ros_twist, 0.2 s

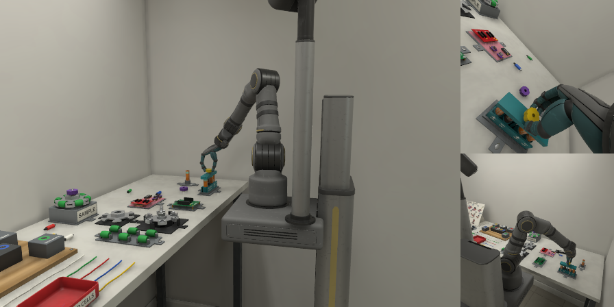R 356 -287 99, -1 0 -100, 99 -12 -1, 19, tips 12 23 104, 20 55 106, 5 54 105. Base. Camera -125 1271 436, 24 -96 -16, -97 -24 0

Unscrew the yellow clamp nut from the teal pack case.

twist: {linear: {x: 0.003, y: -0.003, z: 0.000}, angular: {x: -0.01, y: -0.05, z: 1.89}}
gripper: {position: 0.004}
thumb: {thumb_x: 0.000, thumb_y: 0.000, thumb_z: 0.000}
index: {index_x: 0.000, index_y: 0.000, index_z: 0.000}
middle: {middle_x: 0.000, middle_y: 0.000, middle_z: 0.000}
cmd_vel: {linear: {x: 0.000, y: 0.000}, angular: {z: 0.00}}
